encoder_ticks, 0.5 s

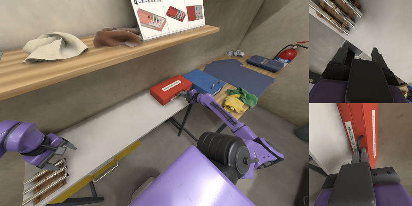R joints 133 134 45 105 -78 -33 -120, 450 -585 57, 90 1 -43, 43 1 90, 8. L joints 127 46 53 115 85 86 -117, 448 180 132, -1 0 -100, 50 -87 0, 74. Torso joints 730. Base. Head -38 48. Camera 112 -49 615, 53 -41 -74, -62 -79 0
3562,3570,2559,3248,1161,1676,687,8,3488,2572,2653,3358,3011,3031,713,74,730,0,0,2048,1615,2594

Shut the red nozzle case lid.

3559,3570,2561,3247,1161,1675,687,22,3488,2572,2653,3358,3011,3031,713,74,730,0,0,2048,1615,2594
